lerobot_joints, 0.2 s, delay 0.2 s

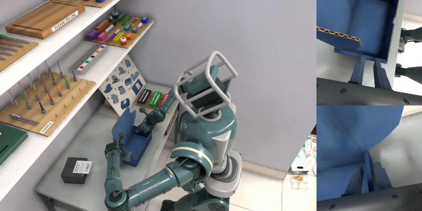R joints 60 40 -87 125 22 -85 86, 451 -114 806, 65 2 -76, 1 -100 -2, 28. L joints 86 53 -99 113 99 -57 -36, 411 122 845, 0 -46 -89, -100 1 0, 20. Torso joints 325. Base. Camera -53 819 1984, 27 -68 -68, -93 -36 -1
{"right_j1.pos": 59.7, "right_j2.pos": 40.2, "right_j3.pos": -86.6, "right_j4.pos": 124.7, "right_j5.pos": 21.5, "right_j6.pos": -84.9, "right_j7.pos": 85.9, "right_grip.pos": 25, "left_j1.pos": 86.2, "left_j2.pos": 53.3, "left_j3.pos": -98.9, "left_j4.pos": 113.3, "left_j5.pos": 99.0, "left_j6.pos": -56.6, "left_j7.pos": -35.8, "left_grip.pos": 19, "t1.pos": 325.4, "forward.pos": 0.0, "left.pos": 0.0, "turn_left.pos": 0.0}

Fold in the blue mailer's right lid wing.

{"right_j1.pos": 65.2, "right_j2.pos": 49.0, "right_j3.pos": -82.9, "right_j4.pos": 129.3, "right_j5.pos": 34.1, "right_j6.pos": -75.4, "right_j7.pos": 72.2, "right_grip.pos": 25, "left_j1.pos": 85.9, "left_j2.pos": 51.4, "left_j3.pos": -102.4, "left_j4.pos": 114.3, "left_j5.pos": 94.6, "left_j6.pos": -55.2, "left_j7.pos": -31.8, "left_grip.pos": 19, "t1.pos": 325.1, "forward.pos": 0.0, "left.pos": -0.1, "turn_left.pos": 0.0}
